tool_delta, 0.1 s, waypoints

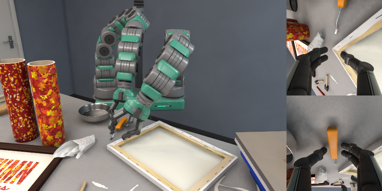R -91 457 847, -10 94 -33, 96 0 -28, 36, tips 0 -27 146, 12 25 146, -12 26 147. L -83 411 691, -57 82 1, 82 57 -2, 32, tips 0 25 146, 12 -24 147, -12 -24 146. Camera 477, 0 36 93, 100 -1 0

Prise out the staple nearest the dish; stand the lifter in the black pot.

R499500501499500498501t500500500i500501501m500500500 L500499500499499500501i500500500m500500500
